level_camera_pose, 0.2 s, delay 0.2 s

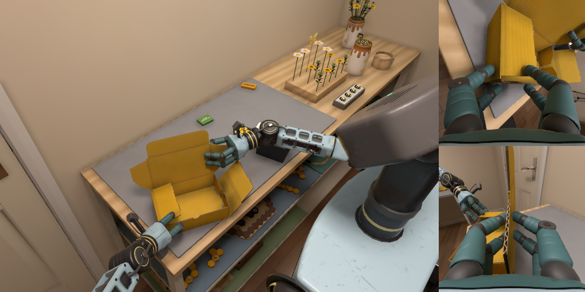R -35 695 685, -91 12 -40, -40 7 92, 0, tips 18 -6 129, 19 6 129, -19 7 130, -19 -5 131. L -145 777 489, 23 58 79, 74 -62 24, 47, tips 19 28 130, 19 -35 131, -19 -25 130, -19 29 131. Base. Camera 846, 0 69 73, 100 0 0
R491674421409512460460507592000t500500500i500500500m500500500r500500500 L464694372523558579574438524047t500500500i500500500m500500500r500500500 B500500500

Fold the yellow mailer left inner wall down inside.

R491675421410512459460509591000t500526483i500462468m500461466r500541463 L462697373520577560582453533026t500498500i500509499m500502500r500492499
